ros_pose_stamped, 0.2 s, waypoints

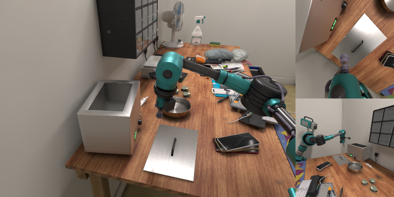R 469 -450 161, 16 -10 -98, -59 -81 -1, 40. Camera 356 98 554, 23 -83 -50, -96 -27 0
pose: {position: {x: 0.4685, y: -0.4497, z: 0.1606}, orientation: {x: 0.946, y: -0.309, z: 0.092, w: 0.025}}
gripper: {position: 0.0400}

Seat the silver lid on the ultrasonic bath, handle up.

pose: {position: {x: 0.4283, y: -0.4462, z: 0.1235}, orientation: {x: 0.946, y: -0.320, z: 0.053, w: 0.012}}
